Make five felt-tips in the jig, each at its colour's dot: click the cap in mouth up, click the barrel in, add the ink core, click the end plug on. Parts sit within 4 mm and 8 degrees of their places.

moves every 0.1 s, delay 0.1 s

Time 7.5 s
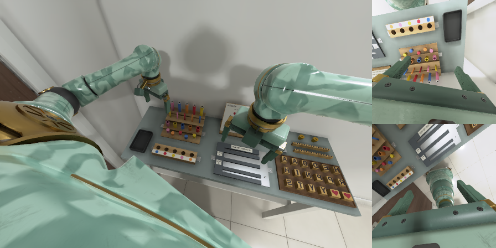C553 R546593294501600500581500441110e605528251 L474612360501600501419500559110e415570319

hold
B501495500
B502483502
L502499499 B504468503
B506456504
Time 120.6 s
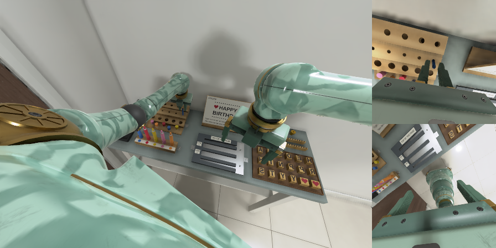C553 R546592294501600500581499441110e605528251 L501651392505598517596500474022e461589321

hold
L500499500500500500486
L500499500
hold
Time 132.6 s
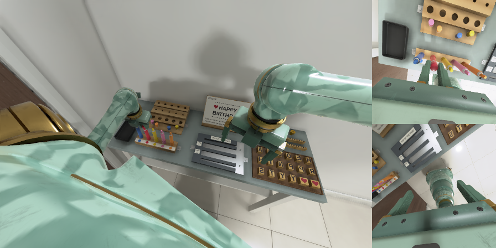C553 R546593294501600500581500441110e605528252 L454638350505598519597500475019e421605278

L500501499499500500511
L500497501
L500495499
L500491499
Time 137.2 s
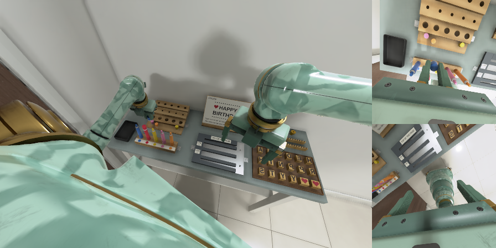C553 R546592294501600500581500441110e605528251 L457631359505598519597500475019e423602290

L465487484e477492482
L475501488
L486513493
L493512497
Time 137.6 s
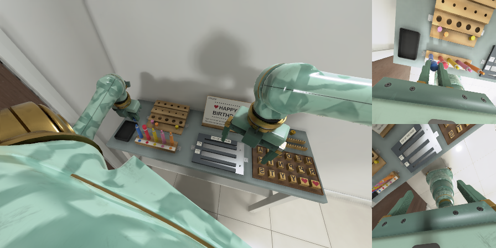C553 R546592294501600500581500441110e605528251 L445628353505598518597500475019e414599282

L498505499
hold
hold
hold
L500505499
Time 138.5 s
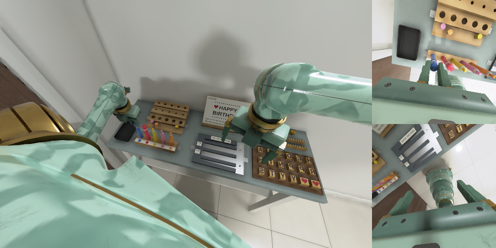C553 R546592294501600500581499441110e605528251 L443636353505598518597500475019e418603277

L501515500e506504495
L500512499500501500500e504503496
hold
hold
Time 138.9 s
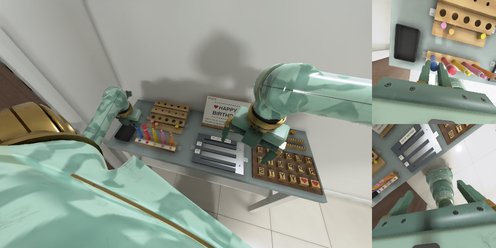C553 R546593294501600500581500441110e605528252 L443639353505598519597500474019e419604277

hold
L500504499499500500510
L500501499499500500512
L500499500
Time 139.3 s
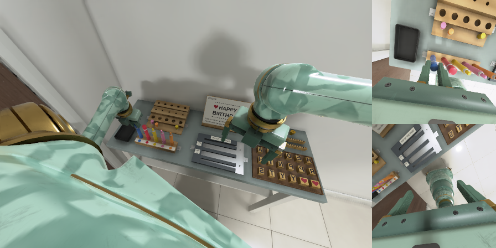C553 R546593294501600500581500441110e605528252 L443639353505598519597500474027e419604276

L500496500
L500490499
L500483500
L504478502
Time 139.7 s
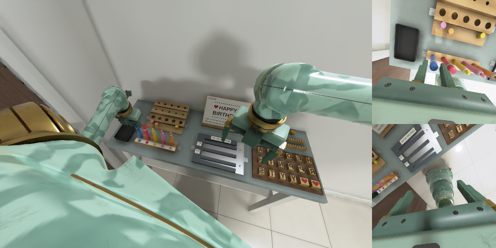C553 R546592294501600500581500441110e605528251 L443637353505598518597500474031e418603277

L510477504e496493517
L522487508e506498521
L534500512e516502523
L543508516e526505525
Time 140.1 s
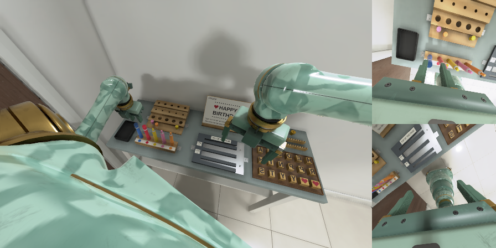C553 R546592294501600500581499441110e605528251 L450630355505598518597500474031e419601286

L549512518e533507525
L550517518500499499500e537507522
L548521518e538506518
L546526517e536504515
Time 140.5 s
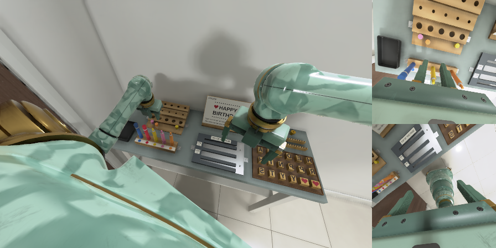C553 R546592294501600500581499441110e605528251 L468635362505598517597500475031e430604294

L543530516e533503513
L537533513
L529534510
L518534506
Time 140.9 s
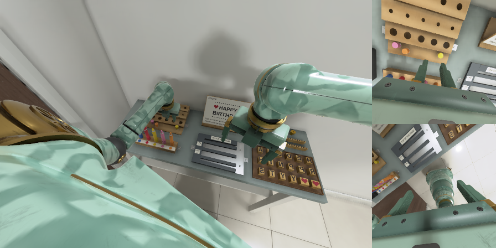C553 R546593294501600500581499441110e605528251 L487648369505598517597499475031e445605300

L507530502
L502519500
L500508500
hold
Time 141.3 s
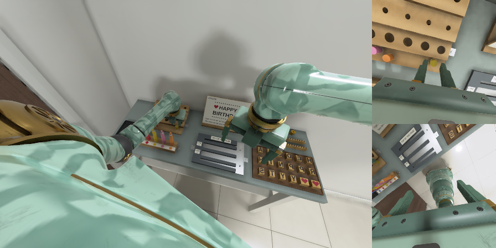C553 R546592294501600500581499441110e605528251 L492660371505598517597499475031e449604301

hold
L500500499
hold
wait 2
L500506500
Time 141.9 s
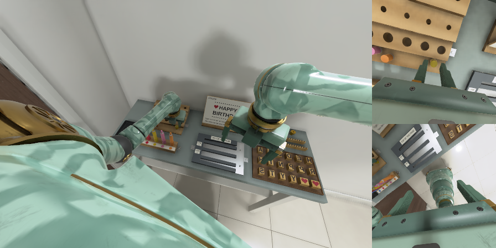C553 R546592294501600500581499441110e605528251 L492661371505598518597499475031e449604301

L500512500
L500514499
L500513499
L500508500
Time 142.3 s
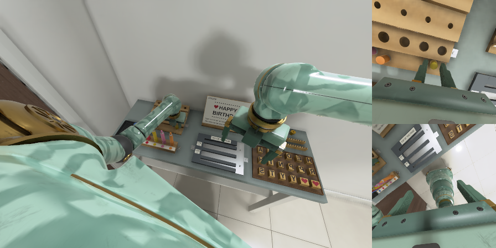C553 R546592294501600500581499441110e605528251 L492665371505598517597499475031e449604301

L500502500
hold
L499500499500500501469
hold
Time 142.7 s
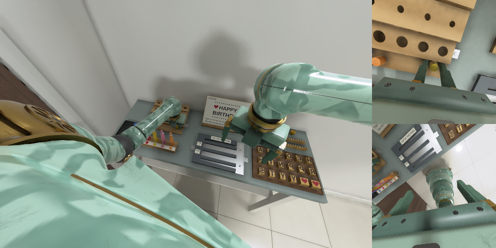C553 R546592294501600500581499441110e605528251 L492667371505598518597499475031e449604301

L500499500
hold
L500498500
L500492499
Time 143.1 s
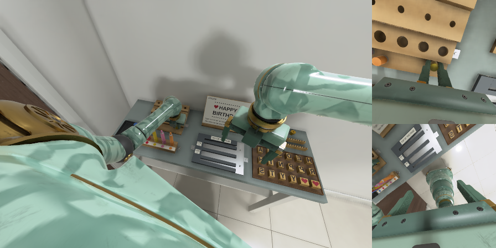C553 R546592294501600500581499441110e605528251 L492667371505598517597500475019e449604301

L499483499
L497470497e496501496
L494458494e494502495
L486455487e487503491
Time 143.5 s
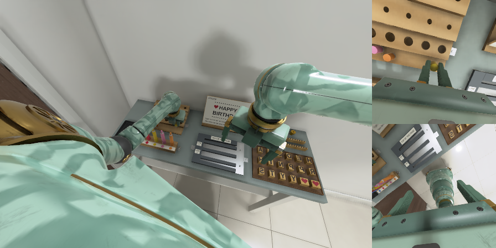C553 R546593294501600500581499441110e605528251 L491657370505598518597500475019e448605300

L478456480e482503487
L474458476499501500500e480503485
L471460474e479502486
L469465473e474499487
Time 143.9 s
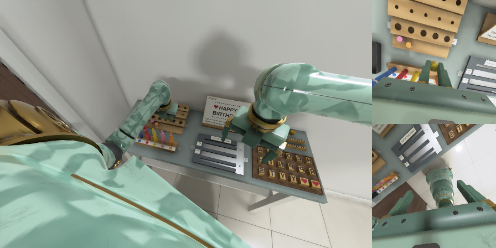C553 R546593294501600500581500441110e605528251 L482638361505598518597499474019e441606295

L468469471e458489491
L471479473e456486490
L475491477e462486489
L484504485e475491488
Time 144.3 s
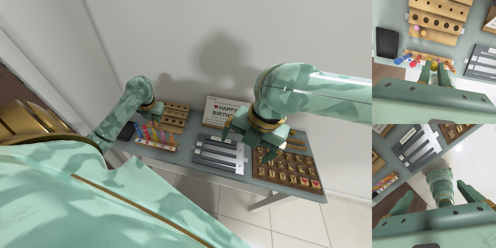C553 R546593294501600500581500441110e605528251 L469627350505598518597500474019e425603290

L492513492e491499487
L497511497e499503491
hold
L500500499
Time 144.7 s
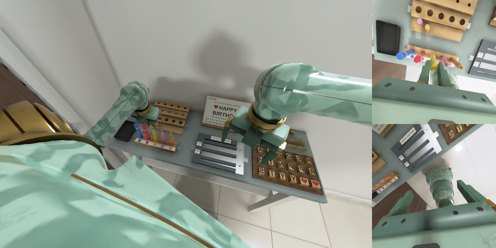C553 R546593294501600500581500441110e605528251 L465630347505598517597500474019e419601285

hold
hold
L500500500
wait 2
L501505500
L501512500
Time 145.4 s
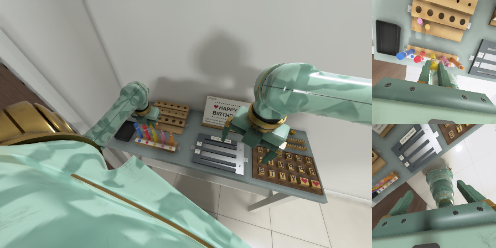C553 R546592294501600500581499441110e605528251 L465631347505598518597500474019e419602285

L500516500
L500516500
L500516499e506506490
L500515499e506506491
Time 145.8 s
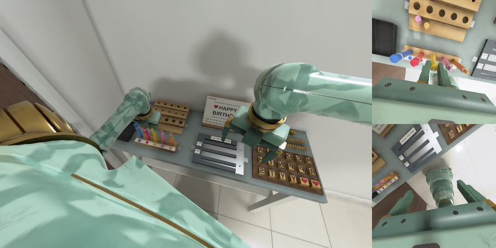C553 R546592294501600500581499441110e605528251 L465638347505598517597500474019e421604282

L500512499
hold
hold
hold
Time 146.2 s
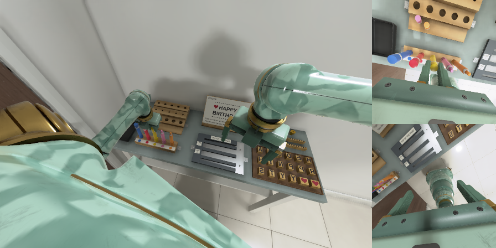C553 R546592294501600500581500441110e605528252 L465639347505598519597500474019e422605281

hold
L500504499499500500510
L500501500499500500511
L500499501
L500495499
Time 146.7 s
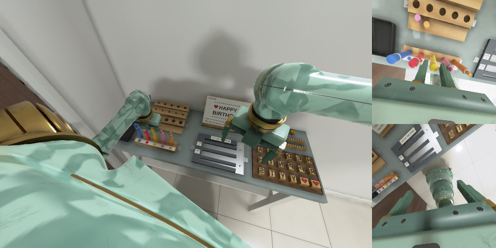C553 R546592294501600500581499441110e605528251 L465639347505598518597500474030e422605280

L500491498
L499485500
L499479503e497495511
L499477506500499500500e497493515
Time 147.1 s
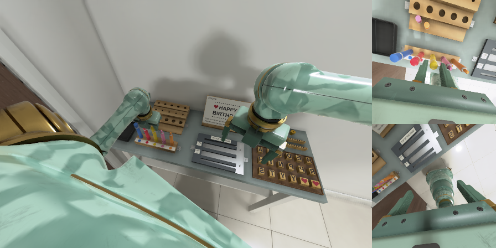C553 R546592294501600500581500441110e605528251 L465636347505598518597500474030e421604282

L499486509500495500500e500495514
L498497511499491500500e504499510
L498503512499490500500
L498504513500490500500
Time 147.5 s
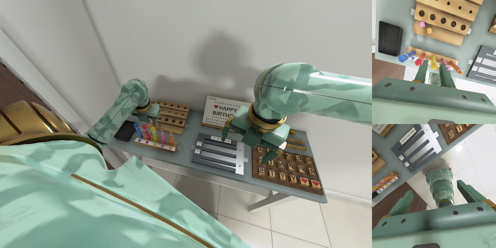C553 R546592294501600500581499441110e605528251 L465630351503598518599500483030e422602288

L497507518501487500500
L496512524501484500500
L496517527500487500500
L496522528500491500500
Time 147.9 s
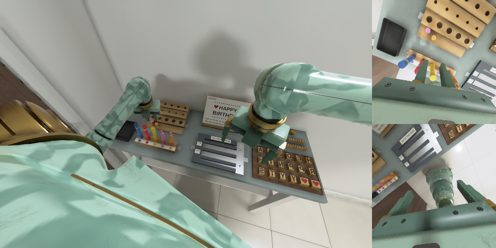C553 R546592294501600500581499441110e605528251 L463634360500598518600500503030e427602293

L496529529
L496534527
L497537522e510500507
L498535515e509501504
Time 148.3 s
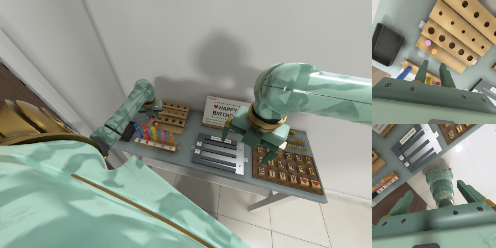C553 R546592294501600500581499441110e605528251 L462648372499599517600500509030e432602298

L499530507e506502501
L499523502
L500513500
L500504499
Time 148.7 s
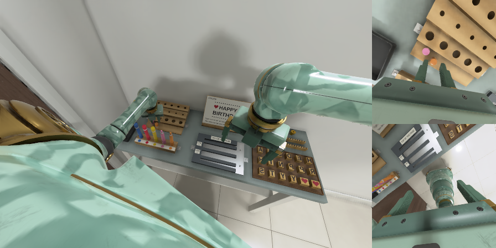C553 R546592294501600500581499441110e605528251 L461659375499598517600500509030e434602299

hold
hold
hold
L499506500
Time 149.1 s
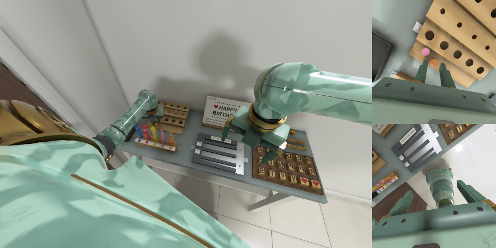C553 R546592294501600500581499441110e605528251 L461660375499598518600500508030e434602298

L499513500
L500515500
L500513500
L500508500
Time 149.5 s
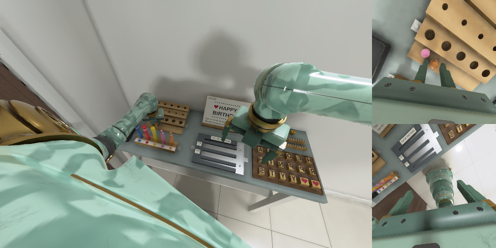C553 R546592294501600500581499441110e605528251 L461666375499598518600500508030e435603299

hold
hold
L500499499500500500470
hold
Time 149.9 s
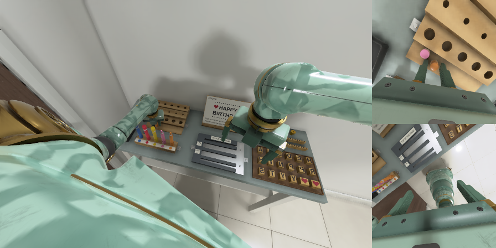C553 R546592294501600500581499441110e605528251 L461667375499598518600500508027e435603299

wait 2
L500498500
L500492500
L500483499
L503469496
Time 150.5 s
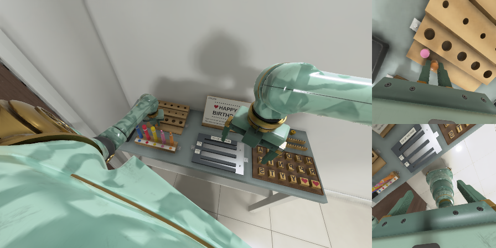C553 R546592294501600500581499441110e605528251 L461666375499598518600500508019e435603299

L506457491500501500500e496501495
L513455481500507500500
L521458472499514500500
L525462467499516500500
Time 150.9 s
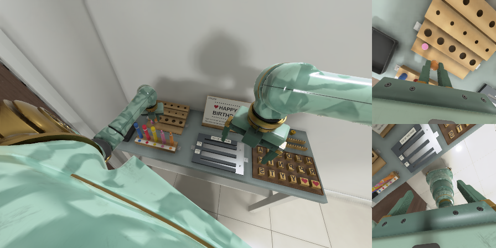C553 R546592294501600500581499441110e605528251 L464649371500598519600499504019e432603296

L526463465499516500500
L527466463499515500500e500502495
L527470462499512500500e501501498
L527478463499507500500e493494506
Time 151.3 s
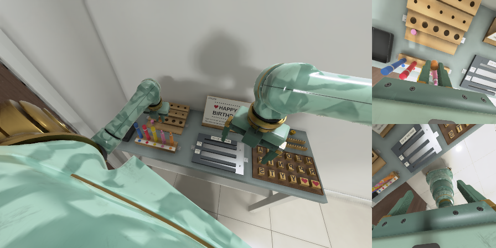C553 R546592294501600500581499441110e605528251 L475633356504598519598500481019e430604293

L524486466e483486515
L518500473e486488510
L511511483e496499498
L506511491
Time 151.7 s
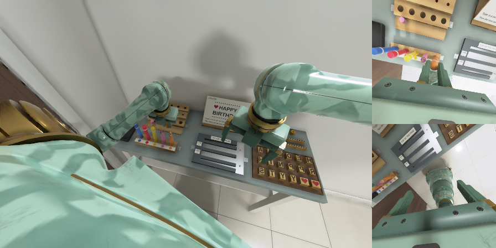C553 R546593294501600500581499441110e605528251 L485628342505598518597500475019e426600296

L502506497
hold
L500500500
hold
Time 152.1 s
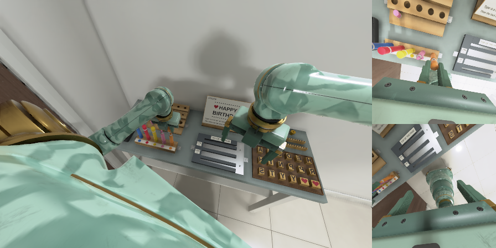C553 R546592294501600500581499441110e605528251 L487631340505598518597499475019e426601294

hold
L501505500
L501512500
L501516499
L500516499
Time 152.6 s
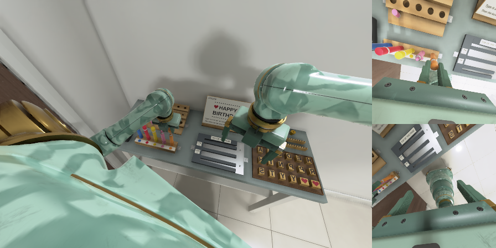C553 R546593294501600500581499441110e605528251 L487633340505598517597500475019e427602293

L500516500e502505490
L500514500e502505491
L500511499
L500509499
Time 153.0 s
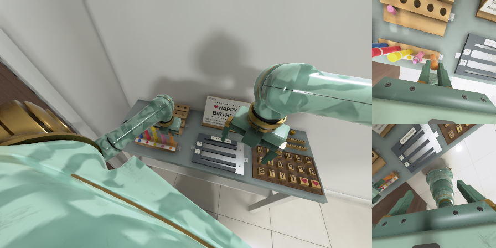C553 R546593294501600500581500441110e605528252 L487639341505598519597500475019e428604291

hold
hold
L500504499499501500510
L500500499499501500512
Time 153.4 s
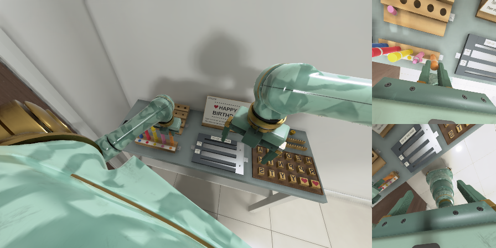C553 R546593294501600500581500441110e605528252 L487639341505598519597500475019e428604290

L500499500499500500500
L500496500
L500492499
L500486500
